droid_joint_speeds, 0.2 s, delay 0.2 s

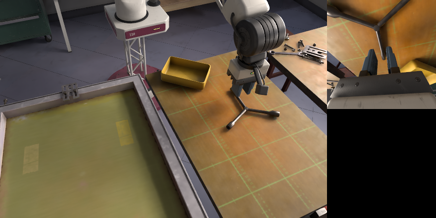R joints -2 33 16 66 0 65 8, 1076 38 51, -1 0 -100, -10 -100 0, 23. Camera 1507 -395 602, -61 25 -75, 38 92 0

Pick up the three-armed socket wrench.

[0.00, 0.02, 0.03, 0.01, 0.00, -0.06, 0.00, 0.75]
